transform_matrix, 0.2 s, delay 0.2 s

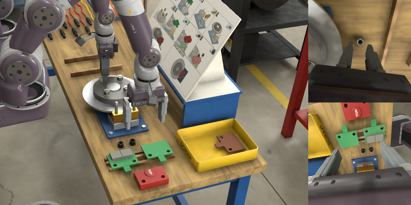R 373 -279 161, 0 0 -100, -100 5 0, 94. L 405 155 62, 0 0 -100, 22 98 0, 31. Base. Camera -112 -1325 1070, 35 72 -59, 91 -40 6
right matrix: -0.045 -0.999 0.002 0.373 -0.999 0.045 -0.002 -0.279 0.002 -0.003 -1.000 0.161; gripper: 0.094
left matrix: -0.975 0.222 0.002 0.405 0.222 0.975 -0.002 0.155 -0.003 -0.002 -1.000 0.062; gripper: 0.031
base: 0.000 0.000 0.000

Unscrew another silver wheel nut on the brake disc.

right matrix: -0.045 -0.999 0.003 0.373 -0.999 0.045 -0.002 -0.278 0.001 -0.003 -1.000 0.161
left matrix: -0.493 0.870 -0.002 0.408 0.870 0.493 0.002 0.129 0.003 -0.001 -1.000 0.125
